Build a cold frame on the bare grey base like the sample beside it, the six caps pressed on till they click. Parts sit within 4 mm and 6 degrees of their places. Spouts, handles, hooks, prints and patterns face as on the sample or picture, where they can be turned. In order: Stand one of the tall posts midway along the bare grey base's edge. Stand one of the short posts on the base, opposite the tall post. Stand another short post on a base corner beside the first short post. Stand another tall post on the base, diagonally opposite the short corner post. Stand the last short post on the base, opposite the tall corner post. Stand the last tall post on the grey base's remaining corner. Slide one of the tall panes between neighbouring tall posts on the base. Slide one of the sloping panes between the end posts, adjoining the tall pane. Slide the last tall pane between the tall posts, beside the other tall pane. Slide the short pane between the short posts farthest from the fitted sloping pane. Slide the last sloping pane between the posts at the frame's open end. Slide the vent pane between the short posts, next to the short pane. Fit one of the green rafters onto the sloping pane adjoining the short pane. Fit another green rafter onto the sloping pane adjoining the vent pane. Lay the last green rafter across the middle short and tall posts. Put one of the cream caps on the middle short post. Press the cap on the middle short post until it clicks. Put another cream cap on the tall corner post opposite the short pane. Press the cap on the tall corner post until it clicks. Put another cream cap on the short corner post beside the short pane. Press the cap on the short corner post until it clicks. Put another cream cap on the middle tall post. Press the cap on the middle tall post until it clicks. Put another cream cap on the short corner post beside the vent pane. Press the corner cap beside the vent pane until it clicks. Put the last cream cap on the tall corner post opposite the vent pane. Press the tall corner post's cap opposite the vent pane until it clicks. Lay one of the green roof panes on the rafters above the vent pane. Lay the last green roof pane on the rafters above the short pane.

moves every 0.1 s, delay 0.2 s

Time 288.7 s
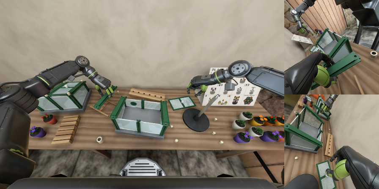C550 R572604339500600500416500554015t515525624i515567626m506544574r490540566l479539559e626549260 L445613345500599486405504531038t515480624i524428626m506427625r490458556l478458551e393560295 E500549

L547493483496496501500
L547497483497497501500
L547498483497497501500
L547498482496496501500
L547499482496496501500e520500512
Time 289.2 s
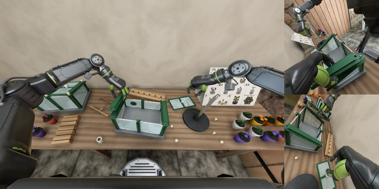C550 R572604339500600500416500554015t515525624i515567626m506544574r490540566l479539559e625549260 L470609336498598478403503524038t515480624i524428626m506427625r490458556l478458551e399560300 E500549

L546500483497496501500e521498512
L542502485497497501500e523501512
L535506486497497501500e521504510
L523508491497497500500e515506506
L510508495498498500500e510505504
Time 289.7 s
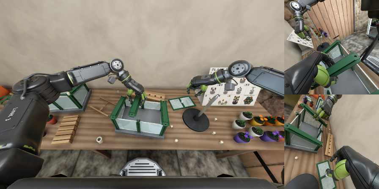C550 R572604339500600500416500554015t515525624i515567626m506544574r490540566l479539559e625549260 L494611326496596472402501517038t515480624i524428626m506427625r490458556l478458551e410560306 E500549

L503505498
Lt502489499r500499500
hold
hold
hold
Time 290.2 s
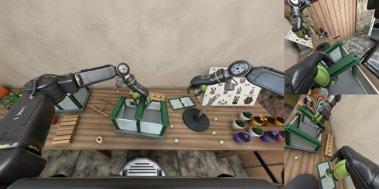C550 R572604339500600500416500554015t515525624i515567626m506544574r490540566l479539559e625549260 L497614325497595470401501515038t515480625i524428626m506427625r490457556l478458551e413562306 E500549

hold
L498499499
L497499499
hold
hold
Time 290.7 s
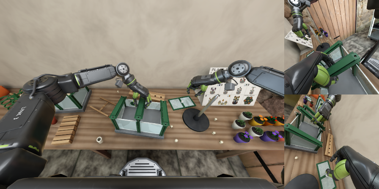C550 R572604339500600500416500554015t515525624i515567626m506544574r490540566l479539559e625549260 L497614325497595470401501515038t515480625i524428626m506427625r490457556l478458551e412562306 E500549

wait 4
L499501499
L499504499
L498506500
L498506500
hold
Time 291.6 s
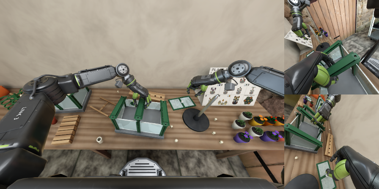C550 R572604339500600500416500554015t515525624i515567626m506544574r490540566l479539559e625549260 L497615325497595470401501516038t515480625i524428626m506427625r490457556l478458551e412563306 E500549

L499500499
hold
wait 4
L499500499
L499502499t501488497m500505499
L499503498
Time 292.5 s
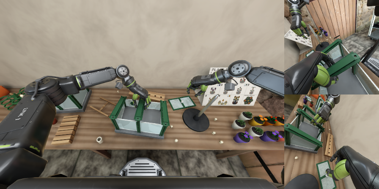C550 R572604339500600500416500554015t515525624i515567626m506544574r490540566l479539559e625549260 L496617326497595470401501516038t515480625i524428626m506427625r490457556l478458551e412564306 E500549

L499503498
hold
hold
hold
L499501499
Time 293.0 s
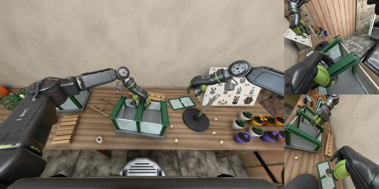C550 R572604339500600500416500554015t515525624i515567626m506544574r490540566l479539559e625549260 L496619325497595470401501515038t515480624i524428626m506427625r490457556l478458551e412565306 E500549

L499503499
L500504499
L501504498500500501500
L500503498
L500502498
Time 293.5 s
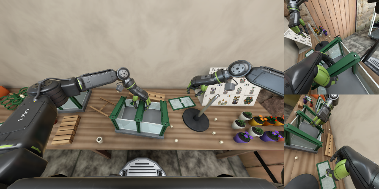C550 R572604339500600500416500554015t515525624i515567626m506544574r490540566l479539559e625549260 L497621325496595470401501515038t515480624i524428626m506427625r490457556l478458551e413566306 E500549

hold
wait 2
L499499499t500494499i500503499m500503499
Lt500501500i500501500m500501500
Lt500502500i500498500m500498500
Lt500504500i500496500m500495500
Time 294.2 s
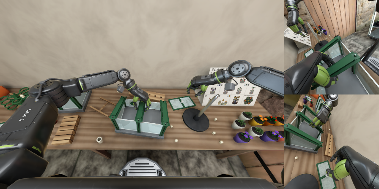C550 R572604339500600500416500554015t515525624i515567626m506544574r490540566l479539559e625549260 L497622325496595470401500515038t515480624i524427625m506427625r490457556l478458551e413566306 E500549

Lt500506500i500491500m500492500r500501502l500501501
Li500493500m500494500r500500504l501503503
Lt500502500i499496500m500497500r500501504l501502505
hold
Lr500503504l500500502
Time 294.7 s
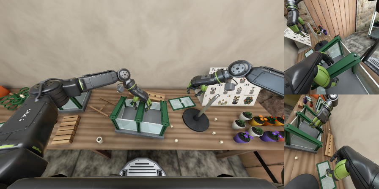C550 R572604339500600500416500554015t515525624i515567626m506544574r490540566l479539559e625549260 L497622325496595470401500515053t515487624i524419626m506420625r490457559l478460553e413566306 E500549

Li500501500r500502505l500499503
hold
Ll500500503
Lr500500501
R499495499 L499496499r500500501
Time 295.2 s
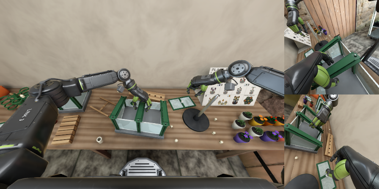C550 R572604339500600500416500554015t515525624i515567626m506544574r490540566l479539559e625549260 L497622325496595470401500515052t515486624i524420626m506420625r490460565l478460558e413566306 E500549

R499489499 L499490499
R499477499500501500500 L499482499500499500500
R500464498500502500500 L499474498501497501500e496483501
R505456497500502500500 L494465498503494502500e490476499
R512453496500503500500 L488458497504490502500e481471494
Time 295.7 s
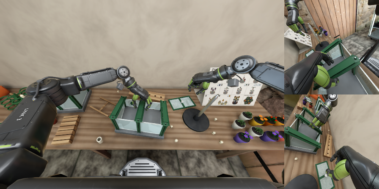C550 R572595339500600500417500555015t515525624i515567626m506544574r490540566l479539559e625547259 L497615325496595470401500513052t515486624i524420626m506420625r490460566l478461559e412562306 E500549

R524461493500503500500 L478461496504487502500
R537476490500503500500 L465472495505486503500
R546492489500503500500 L456486494505486503500
R548506488500503500500 L452500493504488502500
R549513489500503499500 L450509494503489502500e462500466
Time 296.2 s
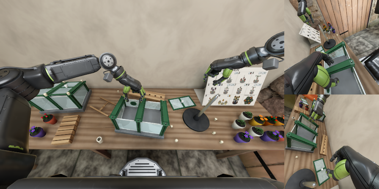C550 R589579336499600501420499560015t515525624i515567626m506544574r490540566l479539559e628545252 L482598324497598478401495490052t515486624i524420626m506420625r490460566l478461559e394549297 E500549

R549515489500502499500 L450513494503489502500e464501463
R548517489499502499500 L450514494503490502500e468504462
R547520489500503500500 L450515494503490502500e472504461
R544525489500503500500 L450515494504490502500
R538531490500503499500 L451513494504490501500
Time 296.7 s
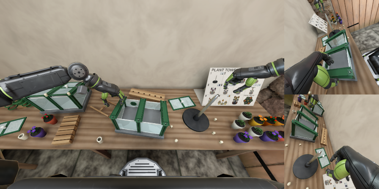C550 R616589330499600500423500564015t515525624i515567626m506544574r490540566l479539559e630549242 L455606322498599484405493469052t515486624i524420626m506420625r490460566l478461559e375551277 E500549

R530539493500503499500 L451514493503490501500
R521545495500503500500 L450514494503490501500
R512549497500503500500 L450514494503490501500
R505551499500502499500 L450514494503490501500
R501552499500502499500 L451514494503490501500
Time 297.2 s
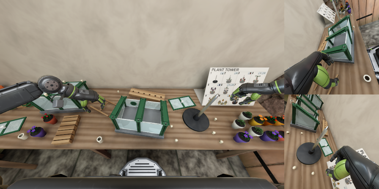C550 R631612326499600500427500568015t515525624i515567626m506544574r490540566l479539559e630552242 L428614320499599490413494451052t515486624i524420626m506420625r490460566l478461559e365553254 E500549

R500552499501503499500e499506512 L451514494503490501500
R499550500501503500500e497506515 L451514494504490501500
R500546500501502500500 L451514494504490500500
R500537499500502500500 L454513494503490500500
R500524499 L460511495502491500500
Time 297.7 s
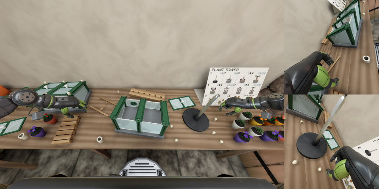C550 R632640326500600500429500571015t515525624i515567626m506544574r490540566l479539560e629557250 L401622318499600496425497434052t515486624i524420626m506420625r490460566l478461559e362553236 E500549

R500512499 L468509496502493500500
R499504499 L476507497502495500500
L485504497501497500500
L494501498
hold
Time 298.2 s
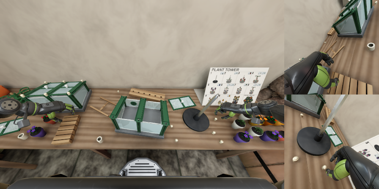C550 R632647326500600500430500572015t515525624i515567626m506544574r490540566l479539559e628560253 L386627316500600500433500426052t515486624i524420626m506420625r490460566l478461559e363552231 E500549

hold
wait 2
R500499500 L501499500
hold
hold
R500499500
